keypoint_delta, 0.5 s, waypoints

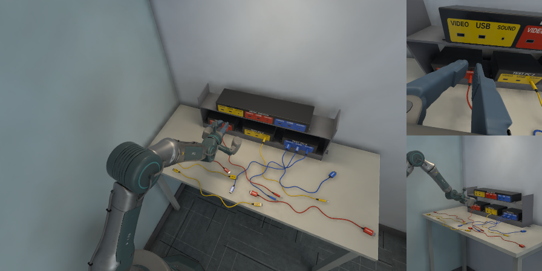R 2 808 719, 38 34 86, 86 21 -46, 15. Base. Camera 945, -10 77 63, 99 13 0

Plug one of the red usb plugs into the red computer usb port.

R497500501501499501501499501 B499487500
